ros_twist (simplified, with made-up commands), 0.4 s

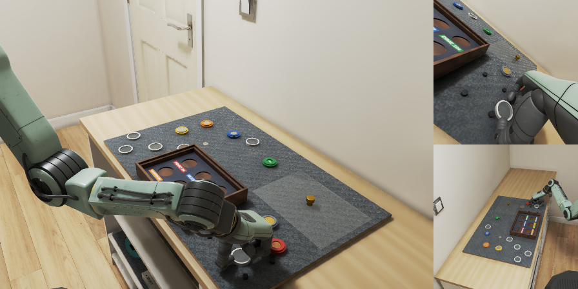R 412 -510 17, 0 0 -100, 100 -9 0, 26, tips 22 24 129, 22 88 130, 8 52 89, -14 48 80. Base. Camera -34 -903 674, 58 62 -52, 74 -67 1

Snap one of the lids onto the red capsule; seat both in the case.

twist: {linear: {x: 0.002, y: 0.001, z: -0.004}, angular: {x: 0.00, y: 0.00, z: 0.00}}
gripper: {position: 0.020}
thumb: {thumb_x: 0.000, thumb_y: 0.005, thumb_z: -0.003}
index: {index_x: 0.001, index_y: -0.010, index_z: -0.003}
middle: {middle_x: 0.002, middle_y: 0.000, middle_z: -0.006}
ring: {ring_x: 0.000, ring_y: 0.000, ring_z: -0.004}
cmd_vel: {linear: {x: 0.000, y: 0.000}, angular: {z: 0.000}}
